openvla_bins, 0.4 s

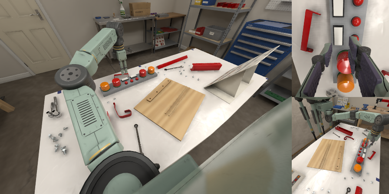R -163 -193 698, 0 67 74, 53 63 -57, 31. Base. Head -29 48. Camera 506, 0 -67 -74

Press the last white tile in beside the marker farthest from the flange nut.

145 137 63 128 128 128 66 128 128 128 128 128
